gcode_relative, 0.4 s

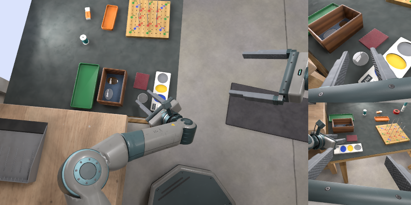R 484 -374 279, 67 45 -59, 53 -85 -4, 128. L 646 -114 39, 80 11 -59, 14 -99 0, 53. Camera 438 -23 875, 20 -13 -97, -56 -83 0

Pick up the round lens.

T2 G91 G1 X8.8 Y2.6 Z-16.2 A0.0 B0.0 C0.0 S52.7
